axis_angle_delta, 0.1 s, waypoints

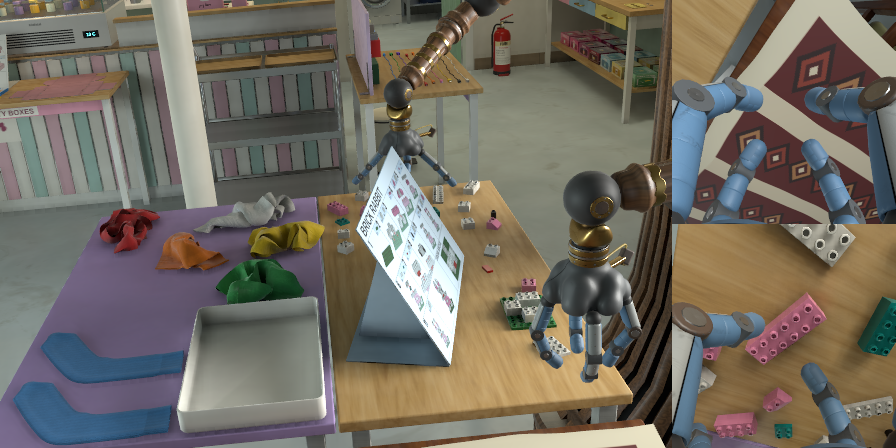R 596 -381 58, -1 0 -100, 35 94 0, 57, tips 0 -38 179, 146 0 158, 0 39 179, -144 0 160. L 449 692 160, 0 0 -100, -99 15 0, 60, tips 0 40 179, 40 0 179, 0 -40 179, -40 0 179. Base. Camera 858 1739 909, -2 -91 -41, -99 6 -8

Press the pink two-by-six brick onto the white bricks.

right position: 0.3 -0.1 -1.2; rotation: 0.43 -0.34 -0.84 0.4; gripper: 5.0; thumb: 0.0 0.5 0.0; index: -0.1 0.0 0.1; middle: 0.0 -0.4 0.0; ring: -0.3 0.0 -0.2
left position: 0.0 0.0 0.0; rotation: 0.52 -0.31 -0.79 0.4; gripper: 6.1; index: 0.0 0.0 0.0; middle: 0.0 0.0 0.0; ring: 0.0 0.0 0.0
base: 0.0 0.0 0.0
